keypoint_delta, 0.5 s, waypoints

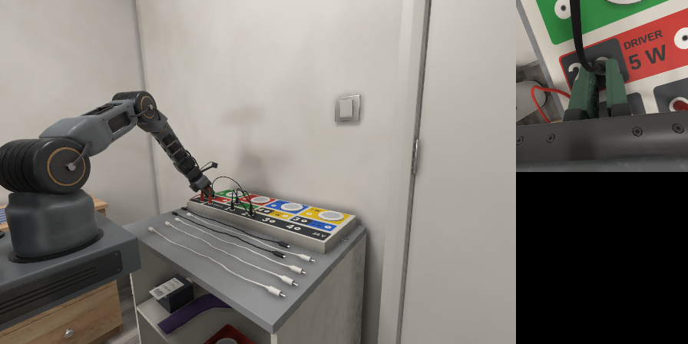R -237 296 1084, 44 81 38, 63 2 -78, 12. Base. Camera 1140, -1 18 98, 100 3 0

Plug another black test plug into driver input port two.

R500499499494498509506499494 B500500500
